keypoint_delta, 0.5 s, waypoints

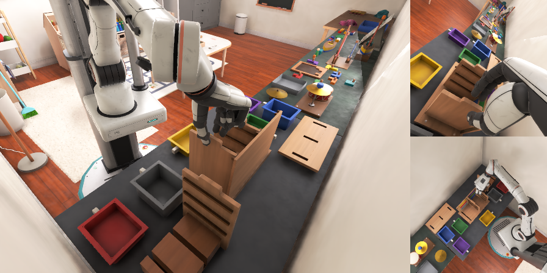R 43 371 438, 3 100 1, 65 -3 76, 34, tips 21 39 176, 33 94 178, 10 95 178, -14 59 85, -31 57 77. Base. Camera 632, 4 66 75, 100 -6 0

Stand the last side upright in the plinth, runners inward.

R478479425520494465525498473t500497500i500502500m500502500r500499509l501499507 B500500500
